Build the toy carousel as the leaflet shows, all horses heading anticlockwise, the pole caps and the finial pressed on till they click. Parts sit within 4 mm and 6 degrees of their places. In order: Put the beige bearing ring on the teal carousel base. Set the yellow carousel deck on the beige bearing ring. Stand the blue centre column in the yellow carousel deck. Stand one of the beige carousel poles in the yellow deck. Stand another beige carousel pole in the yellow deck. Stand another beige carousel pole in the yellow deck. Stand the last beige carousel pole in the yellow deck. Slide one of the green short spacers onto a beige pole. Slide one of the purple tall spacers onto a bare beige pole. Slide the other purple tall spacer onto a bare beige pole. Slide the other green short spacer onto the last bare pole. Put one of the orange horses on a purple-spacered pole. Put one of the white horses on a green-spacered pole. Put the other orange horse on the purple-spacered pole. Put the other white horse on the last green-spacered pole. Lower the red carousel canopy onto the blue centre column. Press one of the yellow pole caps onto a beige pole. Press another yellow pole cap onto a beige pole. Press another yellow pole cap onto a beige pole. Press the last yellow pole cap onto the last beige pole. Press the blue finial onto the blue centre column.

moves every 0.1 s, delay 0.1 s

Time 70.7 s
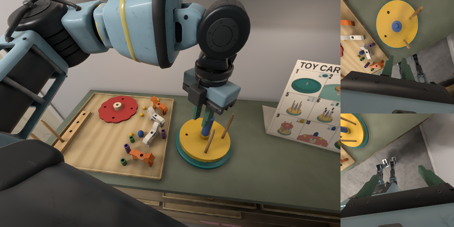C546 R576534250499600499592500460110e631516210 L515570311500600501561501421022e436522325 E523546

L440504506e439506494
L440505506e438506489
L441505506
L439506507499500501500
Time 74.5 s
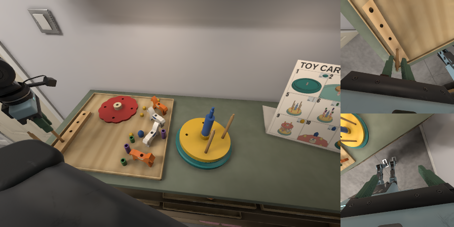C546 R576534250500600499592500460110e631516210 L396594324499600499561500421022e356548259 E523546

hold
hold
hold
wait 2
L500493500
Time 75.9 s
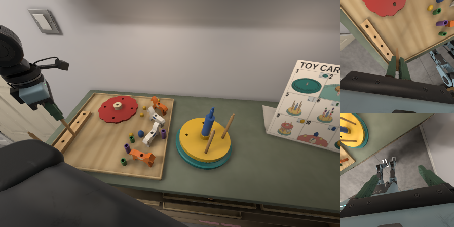C546 R576534250500600499592500460110e631516210 L419580325498600500561501421009e363542280 E523546

L564497502e530486552
L563497502e535483550
L563497503e540483547
L563498503e547485545
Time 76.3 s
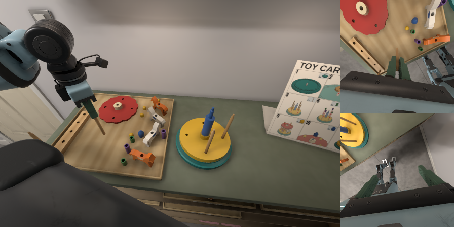C546 R576534250500600499592500460110e631516210 L446580326498600500561501421009e378536302 E523546

L563497502e551486541
L563497502
L563497502
L563498503
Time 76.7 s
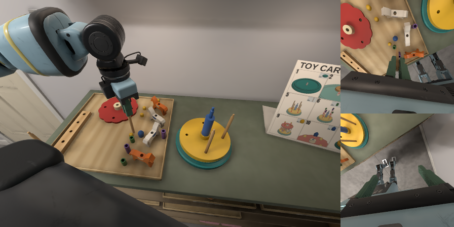C546 R576534250500600499592500460110e631516210 L474578326498600500561501421009e402530318 E523546

L563498503e560491521
L563497505e562492516
L561496508e559492510
L560497514500500499500
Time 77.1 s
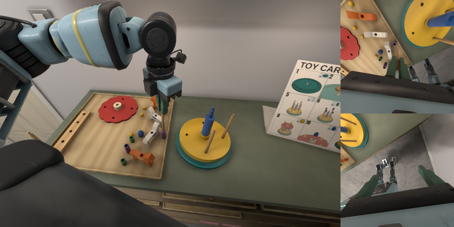C546 R576534250500600499592500460110e631515210 L502577328498600499561501421009e429527325 E523546

L556498521
L553501527
L548502529
L538506525
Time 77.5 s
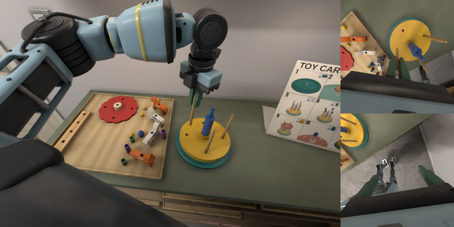C546 R576534250500600499592500460110e631516210 L526577337498600499561500421009e453528325 E523546

L527510520
L515512513
L505510506
L500506503
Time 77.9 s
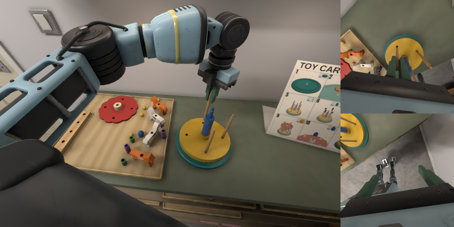C546 R576534250500600499592500460110e631516210 L537582343499600499561500421009e463531323 E523546

hold
hold
hold
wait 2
L499501500e499497500
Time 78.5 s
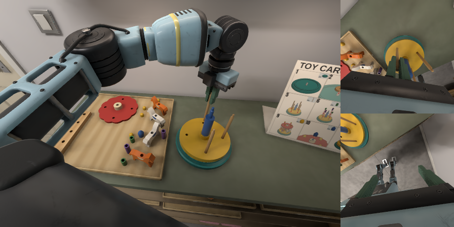C546 R576534250500600499592500460110e631516210 L537583343499600499561500421009e463532323 E523546

L498503499
L498504498501499499500
L498504498
L499505499
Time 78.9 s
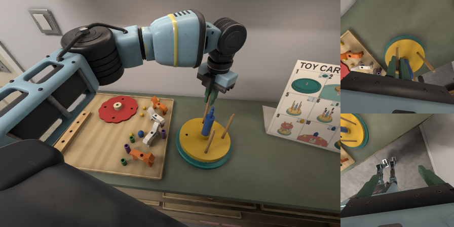C546 R576534250500600499592500460110e631516210 L536584343500600500561500421009e461531323 E523546

L500506500
L500506500
L500506500
L500506500
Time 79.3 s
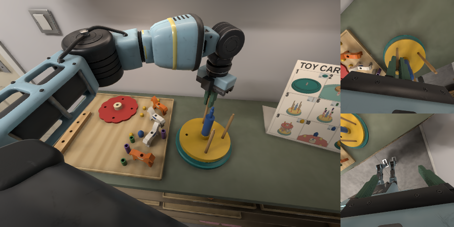C546 R576534250500600499592500460110e631516210 L536586343500600500562500421009e461533324 E523546

L500506500
L500506500
L500505500
L500504500
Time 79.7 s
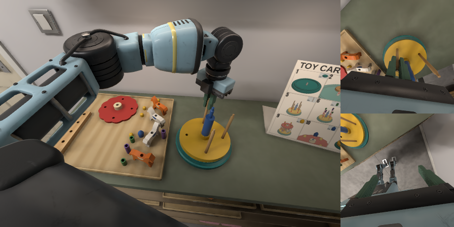C546 R576534250500600499592500460110e631516210 L536589343500600500562500421009e461534324 E523546

hold
hold
hold
L500501500500500500515
L500501500500500500513
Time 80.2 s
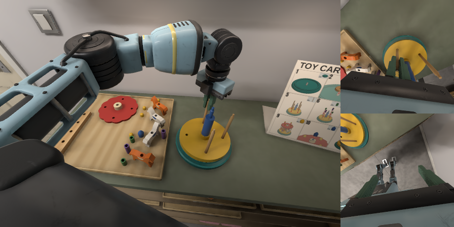C546 R576534250500600499592500460110e631516210 L536589343500600500562500421009e460534324 E523546

hold
hold
L500498500
L500493500
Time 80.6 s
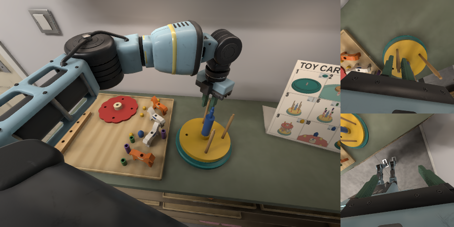C546 R576534250500600499592500460110e631516210 L536590342500600500562500421022e460534324 E523546

L500485500
L498473500
L494464498e495479498
L484464496
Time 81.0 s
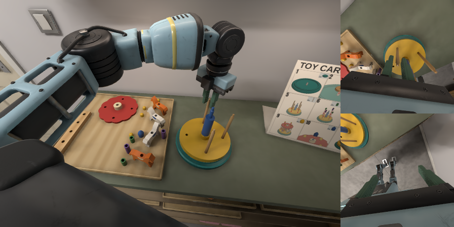C546 R576534250500600499592500460110e631516210 L535581342500600500562500421022e459529323 E523546

L471471493
L457483491
L446495489
L441502487e440502502
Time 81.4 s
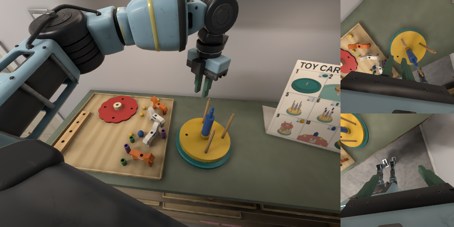C546 R576534250499600499592500460110e631516210 L521570339500600501562500421022e442525325 E523546

L438505486e437502497
L438505486499501501500e437504492
L438506486e440507488
L438504486
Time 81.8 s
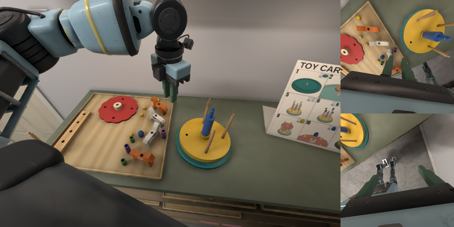C546 R576534250499600499592500460110e631516210 L494572334500600501561500421022e414526322 E523546

L437505486
L438505486
L438505486
L437505486
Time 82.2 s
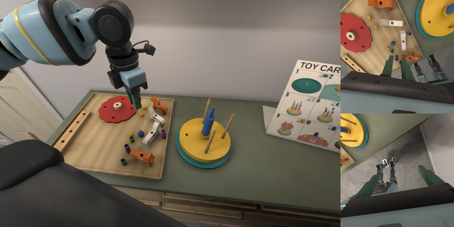C546 R576534250499600499592500460110e631516210 L467574328500600500561500421022e389532311 E523546

L438505486
L438506486
L438506486
L437505486
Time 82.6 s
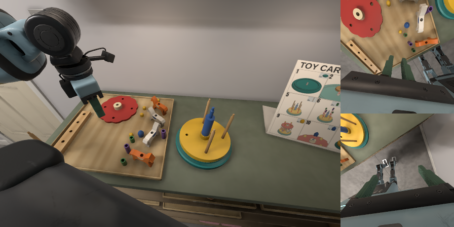C546 R576534250499600499592500460110e631516210 L440576322500600500561500421022e368539290 E523546

L438505486
L438505486e475519443
L440505487e482518446
L445505488e489511449
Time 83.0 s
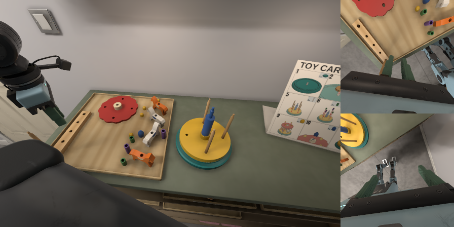C546 R576534250499600499592500460110e631515210 L413577316500600500561500421022e357547264 E523546

L453504490e492499455
L466503493e496491468
L480501496e498490480
L490501498e500494492
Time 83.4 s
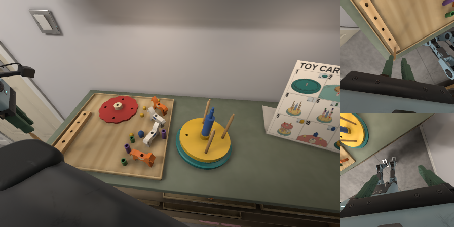C546 R576534250499600499592500460110e631516210 L395579312500600499561500421022e355545250 E523546

hold
hold
hold
hold
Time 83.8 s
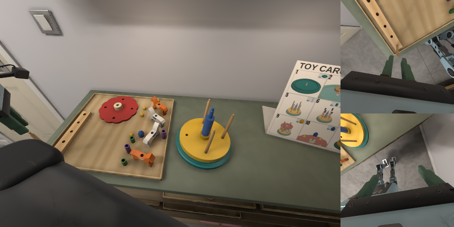C546 R577535251500600499592500460110e631516210 L394580312499600499561500421022e354545249 E523546

L500503500
L500506500e500494496
L500511500e500492495
L500516500e500494495
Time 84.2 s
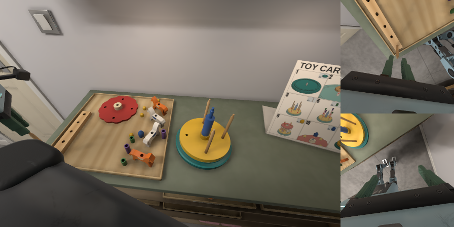C546 R576534250500600499592500460110e631516210 L394582312499600499561500421022e354543248 E523546

L500519500
L500521500
L500520500
L500517500
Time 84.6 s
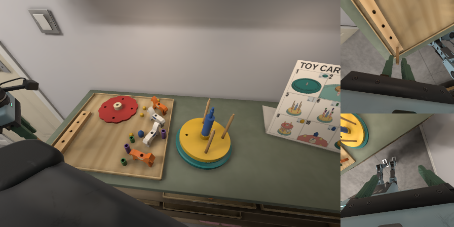C546 R576534250500600499592500460110e631516210 L394591312499600499561500421022e354542246 E523546

L500512500500500501500
L500507500
L500503500
hold
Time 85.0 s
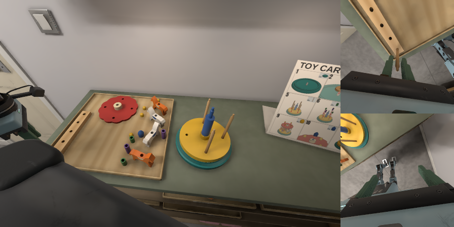C546 R576534250500600499592500460110e631516210 L394594312498600499561500421022e354541246 E523546

hold
L501500500500500500478
hold
L500500500
hold
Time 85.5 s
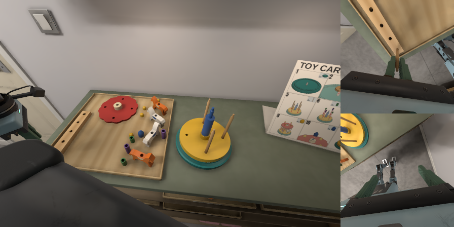C546 R576534250500600499592500460110e631516210 L394594312498600499561500421009e354541246 E523546

hold
hold
L500493500
L501486500
L508479501e500504508
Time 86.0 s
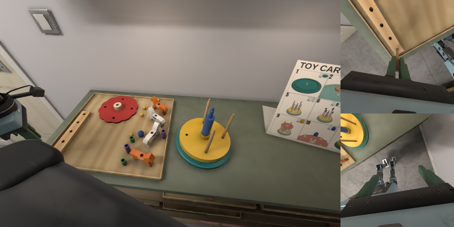C546 R576534250500600499592500460110e631516210 L394592312499600499561500421009e354541246 E523546

L516475502
L529477505
L542482506
L552489507
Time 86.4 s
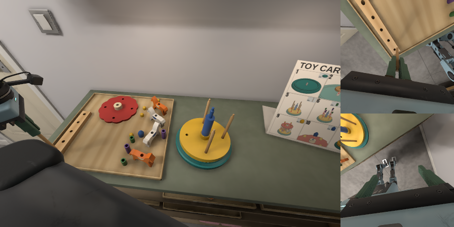C546 R576534250500600499592500460110e631516210 L403583313498600500561501421009e356542258 E523546

L558494508
L560497509
L561497509
L560497509
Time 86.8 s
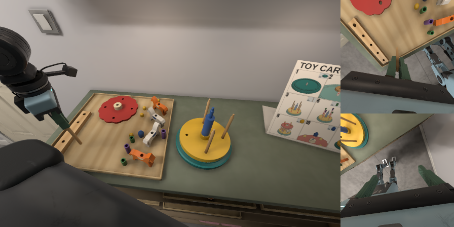C546 R576534250500600499592500460110e631516210 L428580317498600500561501421009e365541284 E523546

L560496509e541499559
L560497508e546497554
L561497508500500500500e551495550
L560497509
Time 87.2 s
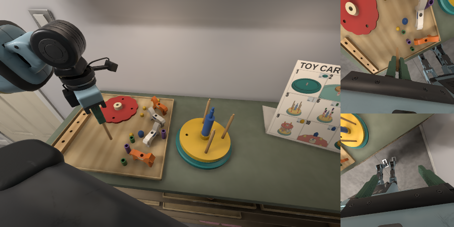C546 R576534250500600499592500460110e631516210 L455579320498600499561501421009e385540308 E523546

L559496509
L560497508500500499500
L561497508
L560497509
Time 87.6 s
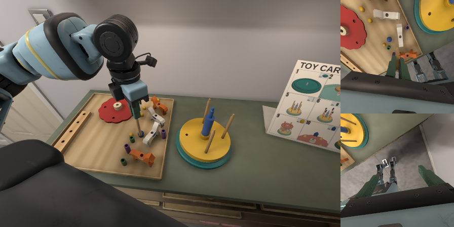C546 R576534250500600499592500460110e631516210 L481578323498600499561500421009e410539323 E523546

L559498509e558495515
L556500509e554493509
L553502508
L543506506
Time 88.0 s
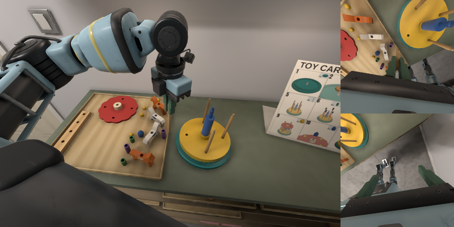C546 R576535251500600499592500460110e631516210 L506577327498600499561500421009e434538327 E523546

L530512505
L516511504
L506510502
L502506500
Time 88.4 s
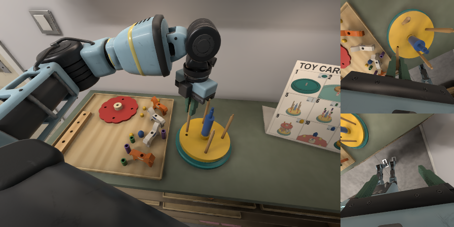C546 R577535251500600499592500460110e631516210 L518582329498600499561500421009e442540327 E523546

hold
L500500500
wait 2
L499501500
hold
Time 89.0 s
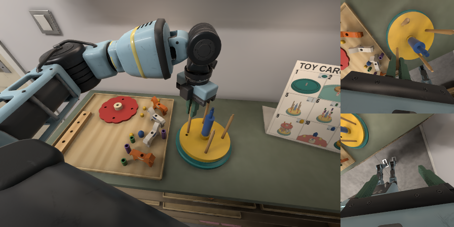C546 R577535251500600499592500460110e631516210 L518583329499600499561500421009e442540327 E523546

L499502499
L498504498
L498505498
L499505499
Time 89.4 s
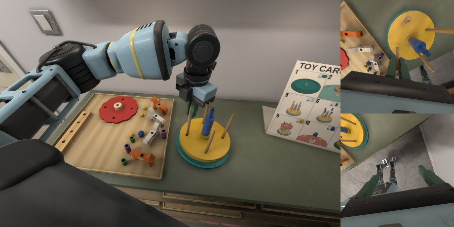C546 R577535251500600499592500460110e631516210 L517584328498600499561500421009e442541328 E523546

L500505500
L500506500
L500506500
L500506500
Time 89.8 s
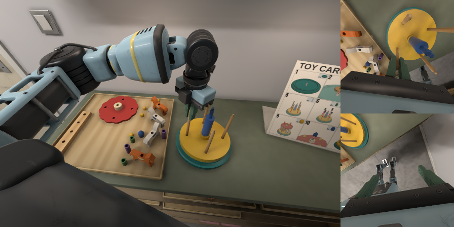C546 R577535251500600499592500460110e631516210 L517587328498600499561500421009e441543328 E523546

L500505500
L500505500
L500505500
L500504500
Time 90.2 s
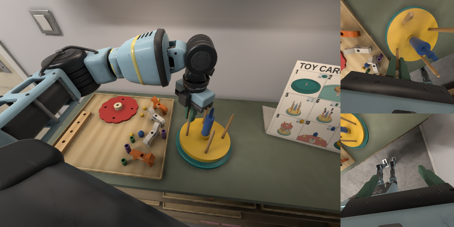C546 R577535251500600499592500460110e631516210 L517589328498600499561500421009e441544328 E523546

L500502500
hold
hold
hold
L500500500500500500514
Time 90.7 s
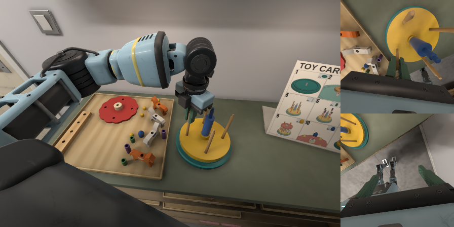C546 R577535251500600499592500460110e631516210 L517590328499600499561500421009e441544328 E523546

L500500500500500500513
hold
hold
L500496500
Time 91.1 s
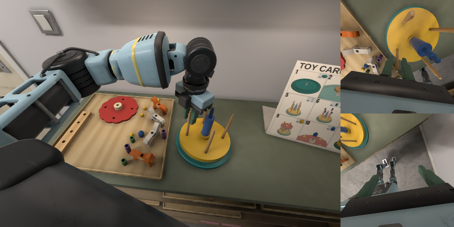C546 R577535251500600499592500460110e631516210 L517590328499600499561500421023e441544328 E523546

L500490500
L499481500
L498470500500499500500e500482500
L494469500499497500510
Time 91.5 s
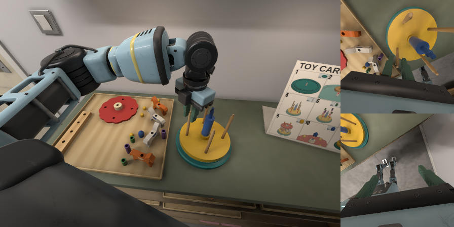C546 R577535251500600499592500460110e631516210 L517584328499600499561500421022e441540327 E523546

L486475500497494500500e488484499
L476491500495490501500e478488499
L466510500493486502500e468500499
L459526499492483503500e462513498
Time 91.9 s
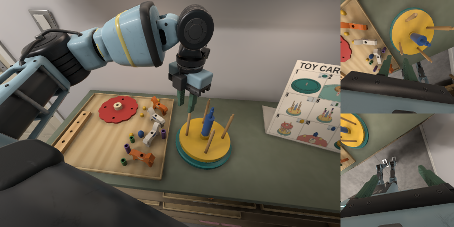C546 R576534250499600499592500460110e631516210 L509576328498600494570497429032e432535327 E523546

L456530499491482503500e458516495
L453535499491481504500
L453535499491481505500
L454534499491481505500
